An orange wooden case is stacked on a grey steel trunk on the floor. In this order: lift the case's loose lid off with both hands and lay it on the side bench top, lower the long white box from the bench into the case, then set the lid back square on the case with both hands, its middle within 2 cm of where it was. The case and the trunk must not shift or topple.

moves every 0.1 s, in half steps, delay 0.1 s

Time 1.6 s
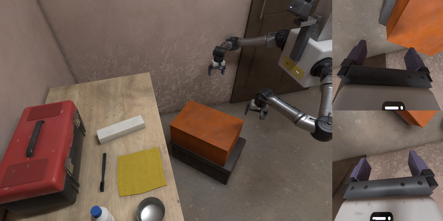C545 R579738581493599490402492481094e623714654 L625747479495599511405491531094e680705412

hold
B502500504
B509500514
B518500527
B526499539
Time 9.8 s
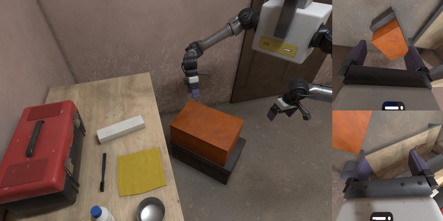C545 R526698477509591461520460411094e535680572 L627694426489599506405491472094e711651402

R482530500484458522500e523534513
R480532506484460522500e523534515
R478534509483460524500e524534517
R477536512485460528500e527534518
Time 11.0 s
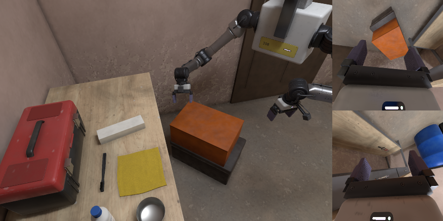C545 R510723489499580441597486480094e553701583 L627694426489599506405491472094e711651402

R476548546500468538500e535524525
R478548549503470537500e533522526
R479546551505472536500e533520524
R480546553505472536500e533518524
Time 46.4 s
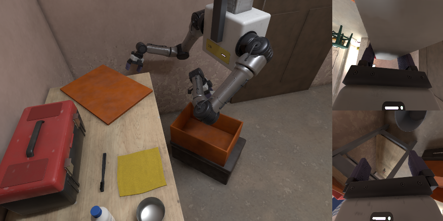C545 R419721582454582467565557550094e517705616 L558726507553584493513500599056e537685429

R500540500e500540500 L500540500e500538500
R500542500e500540500 L500540500e500540500
R500540500e500540500 L500538500e500540500
R500538500e498540501 L500538500e500538500
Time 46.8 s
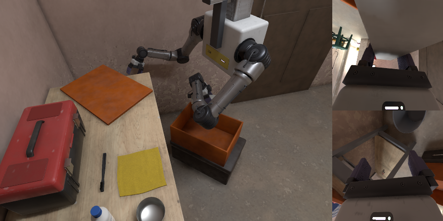C545 R419730582454582467565557550094e517714616 L558735507553584493513500599056e537694429

R500538500e498538501 L500538500e500538500
R500540500e500538500 L500538500e500538500
R500536500e500538500 L500534500e498538501
R500530500e496538502 L500530500e497536499
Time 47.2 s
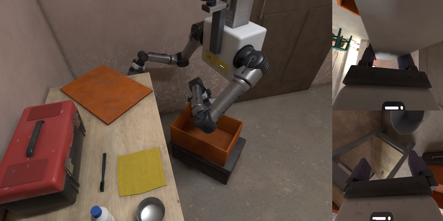C545 R419739582454582467565557550094e517722616 L558744507553584493513500599056e537702429

R500522500e496532502 L500522500e496530500
R500514500e498520501 L498514501e497518499
R500508500e500508500 L498508501
hold
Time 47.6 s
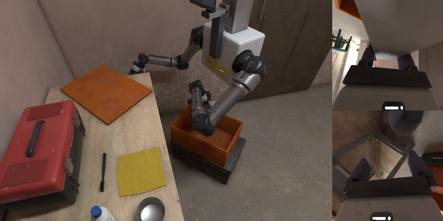C545 R419743582454582467565557550094e516729616 L558748507553584493513500599056e537709429

R500502500
hold
hold
L502520499
L502544499
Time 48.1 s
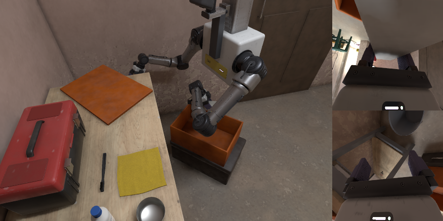C545 R419743582454582467565557550094e516729616 L558749507553584493513500599056e537709429

L503568501
L503586501
L503598501
L501602502
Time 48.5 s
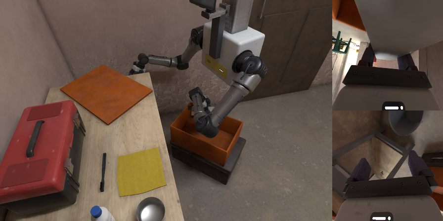C545 R419743582454582467565557550094e516729616 L558765507554584493513500599056e541714430

L501606502
L501606502
L500604500e519528528
L500604500
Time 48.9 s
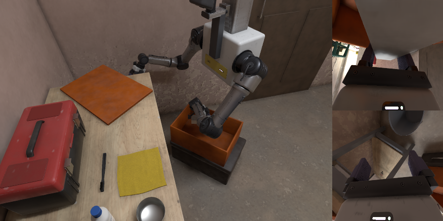C545 R419743582454582467565557550094e516729616 L559789508554584493513500599056e547722434

L498604501
L500602500
L500594500
L500586500
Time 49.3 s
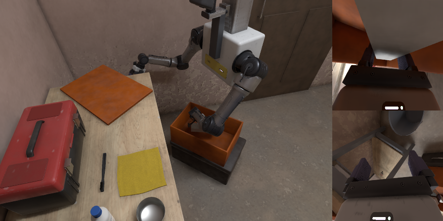C545 R419743582454582467565557550094e516729616 L559812507554584493513500599056e552729443

L498576501e514520549
L498568501e511516548
L498558501
L500550500
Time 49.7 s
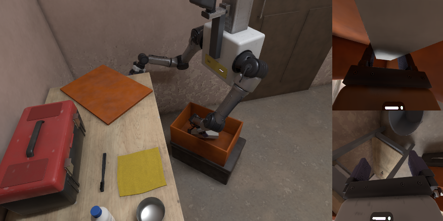C545 R419743582454582467565557550094e516729616 L559828508554584493513500599056e556733454

L500540500
L500532500
L498524501
L497516499
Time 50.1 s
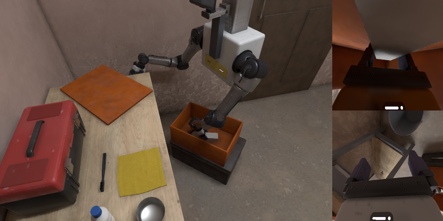C545 R419743582454582467565557550094e516729616 L559837508554584493513500599056e559736463

hold
hold
hold
L496500502
hold
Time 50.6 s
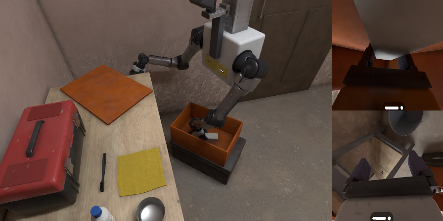C545 R419743582454582467565557550094e516729616 L559837508554584493513500599056e560736464

hold
hold
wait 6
L500502500500500500524
L502506499
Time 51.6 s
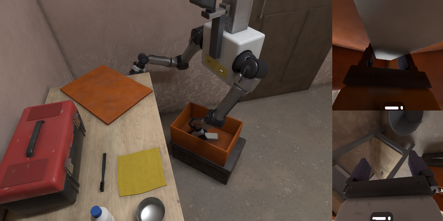C545 R419743582454582467565557550094e516729616 L558837508554584493513500599056e560736464

hold
L502504499
hold
hold
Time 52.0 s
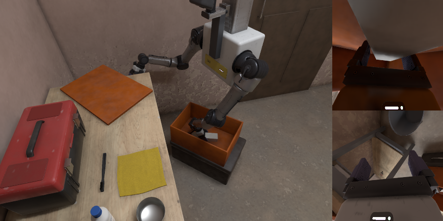C545 R419743582454582467565557550094e516729616 L558838508554584493513500599080e560737465

L499492498
L500472500
L500448500
L498426496500502500500
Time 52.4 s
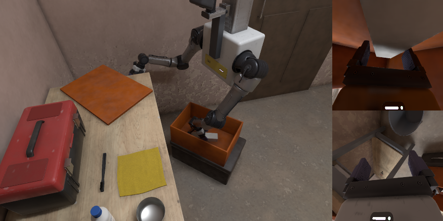C545 R419743582454582467565557550094e516729616 L559834508553584493513500599080e559736462

L498410496500502500504e472474429
L499400498e470470432
L500394500499500498508e473468440
L501392502e477468447
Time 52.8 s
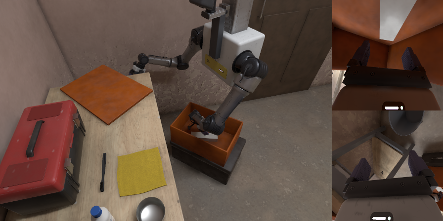C545 R419743582454582467565557550094e516729616 L558814507553585493514500599080e554731447

L499394498500500500512e476468454
L493396495501502502500e474464457
L478400489502508508500e467460463
L460408480502514517500e460452467
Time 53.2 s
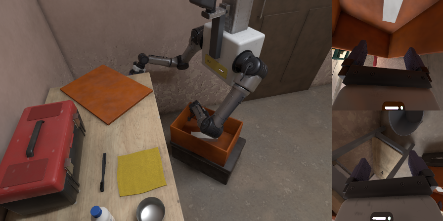C545 R419743582454582467565557550094e516729616 L557790507551586493515500599092e549724436

L440418470501522524500
L422432462498530530500
L413442457498534535500
L412446456496534536500
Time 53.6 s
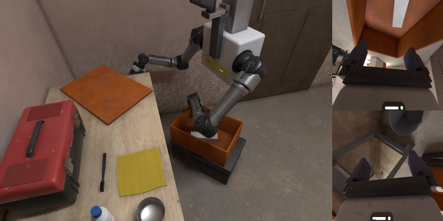C545 R419743582454582467565557550094e516729616 L543773500530594485533504594092e539711429

L411448454493534535500
L409446455491536534500e459424481
L410446456488536533500e460420484
L410446456485534532500e466422486
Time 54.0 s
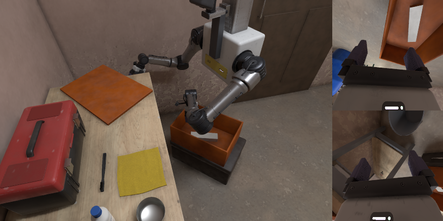C545 R419743582454582467565557550094e516729616 L523762490499597476554521582092e530696423

L415446458483532532500
L422448462482530530500
L432454465483526524500
L442462471486522521500
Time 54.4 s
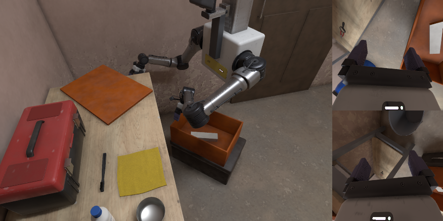C545 R419743582454582467565557550094e516729616 L505750481471590467564544563092e524680420

L452470477487518518500
L466478482489512513500e489464501
L478486489492508506500e492474502
L489492497497504504500
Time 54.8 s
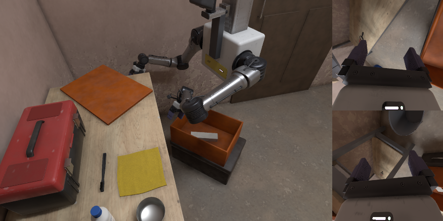C545 R419743582454582467565557550094e516729616 L496744476457582464565556551092e522671419

hold
hold
hold
R500498500 L500498500
R500490500e500490500 L500492500e500492500
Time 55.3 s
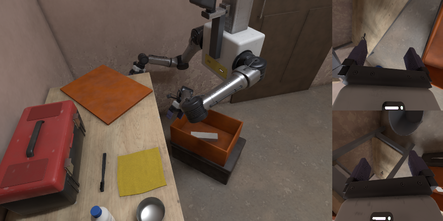C545 R419743582454582467565557550094e516729616 L495743475455582464565557550092e521669419

R500482500e500482500 L500484500e500484500
R498478501e500476500 L500478500e500478500
R500472500e500470500 L500472500e500472500
R500464500e500462500 L500464500e500464500
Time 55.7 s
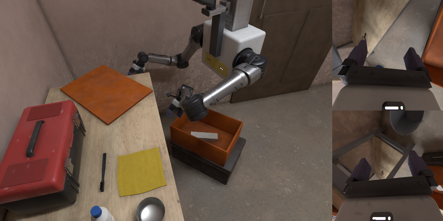C545 R419739582454582467565557550094e516726616 L495739475456582464565557550092e521666419

R500458500e500458500 L500458500e500458500
R500454500e498458501 L500454500e500454500
R500450500e496458502 L500450500e499454498
R500452500e496458502 L500452500e499456498
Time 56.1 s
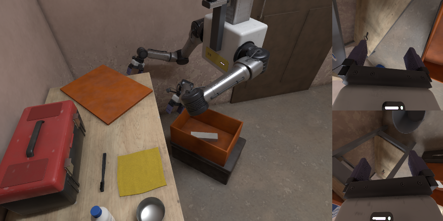C545 R419729582454582467565557550094e516717617 L495729475456582464565557550092e521657419

R500458500e498458501 L500458500e500460500
R500462500e500460500 L500462500e500462500
R500462500e500460500 L500462500e500462500
R500460500e499460498 L499460498e500460500
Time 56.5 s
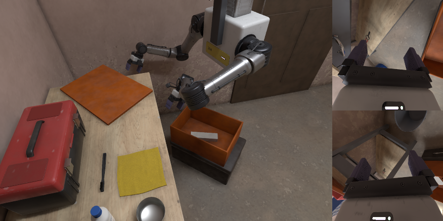C545 R419720582454582467565557550094e516708617 L495720476456582464565557550092e521648419

R500458500e499460498 L499458498e500458500
R500460500e500460500 L500460500e500460500
R500464500e500460500 L500462500e499462503
R500462500e500460500 L500460500e500460500
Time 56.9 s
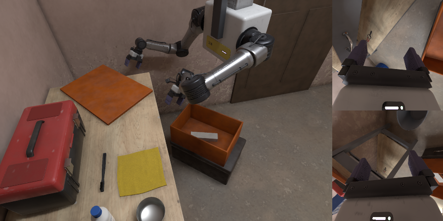C545 R419711582454582467565557550094e516699617 L495711475456582464565557550092e521639419

R500460500e500460500 L500460500e500460500
R499460498e500460500 L500460500e500462500
R500462500e500460500 L500462500e499462503
R500458500e500460500 L500458500e500458500
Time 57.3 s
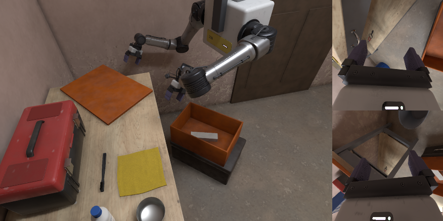C545 R419702582454582467565557550094e516690617 L495702475456582464565557550092e521630419

R500458500e500460500 L500458500e500460500
R498460501e500460500 L500460500e500462500
R500462500e500460500 L500462500e499462503
R500462500e500460500 L500462500e499462503
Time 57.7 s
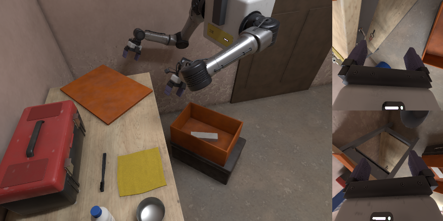C545 R419693582454582467565557550094e516681617 L495693475456582464565557550092e522621419

R500458500e500460500 L500460500e500460500
R500458500e500460500 L500460500e500460500
R500462500e500460500 L500462500e500460500
R500462500e500460500 L500460500e500460500
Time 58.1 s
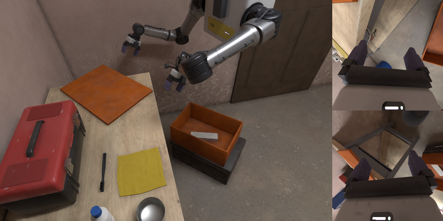C545 R419684582454582467565557550094e516672617 L495685475456582464565557550092e521612419

R500462500e500460500 L500460500e500462500
R500460500e500460500 L500460500e500460500
R500460500e500460500 L500460500e500460500
R500460500e500460500 L500460500e500460500
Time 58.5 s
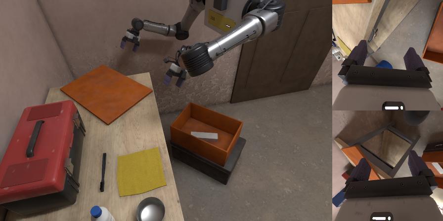C545 R419675582454582467565557550094e516664617 L495676475456582464565557550092e521603419

R500458500e500460500 L500460500e500460500
R500460500e500460500 L500460500e500460500
R500462500e500460500 L500462500e500460500
R500460500e500460500 L500460500e500460500
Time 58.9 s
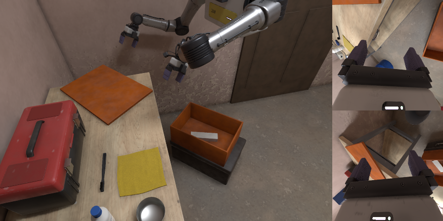C545 R419666582454582467565557550094e516655617 L495667475456582464565557550092e521595419

R500460500e500460500 L500460500e500460500
R500460500e500460500 L500460500e500460500
R500462500e502460499 L500462500e500460500
R500466500e501460497 L500464500e499462503
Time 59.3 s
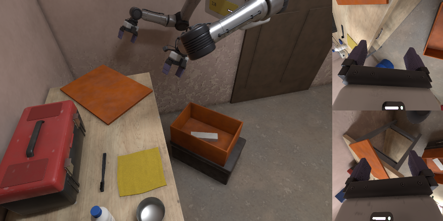C545 R419658582454582467565557550094e516646617 L495658475456582464565557550092e521586419

R500470500e503462496 L500470500e499466503
R500478500e504472498 L500478500e501476502
R500486500e502484499 L500486500e500486500
R502492499 L500492500
